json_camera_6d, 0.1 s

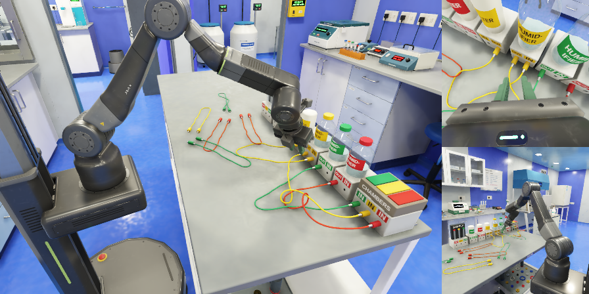R 256 5 859, 36 51 78, 74 35 -57, 26. Base. Camera 547, -2 -85 -53
{"arm": {"position": [0.256, 0.005, 0.859], "rotation": [0.563, -0.787, 0.252, 0.742, 0.346, -0.574], "gripper": 0.026}, "base": [0.000, 0.000, 0.000]}

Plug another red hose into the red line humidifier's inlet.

{"arm": {"position": [0.235, -0.025, 0.908], "rotation": [0.485, -0.814, 0.319, 0.818, 0.294, -0.494], "gripper": 0.026}, "base": [0.000, 0.000, 0.000]}
